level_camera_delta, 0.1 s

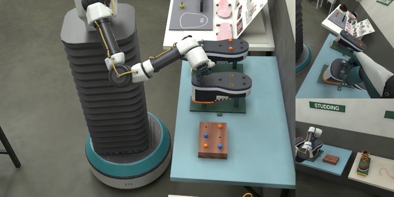R 138 1151 1272, -1 100 0, 38 0 93, 4, tips 15 33 124, 16 59 126, 7 44 74, -10 40 66, -21 39 60. Base. Camera 1338, -6 70 71, 100 8 0

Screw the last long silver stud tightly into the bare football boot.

R501501499499536499496t501517494i503482493m500500497r500500497l501500497
